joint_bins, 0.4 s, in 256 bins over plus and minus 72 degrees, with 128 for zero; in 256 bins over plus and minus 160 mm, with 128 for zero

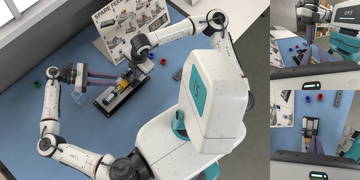R joints 104 21 -92 103 -77 90 159, 401 -37 147, 0 0 -100, -97 -22 0, 4. L joints 64 37 -68 70 -31 92 -77, 424 67 166, -52 -84 -17, -84 47 25, 30. Torso joints 305. Base. Camera 0 277 1197, 30 -24 -92, -53 -85 4

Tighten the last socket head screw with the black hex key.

125 128 131 128 126 131 65 1 128 128 128 128 128 128 128 59 129 128 128 128
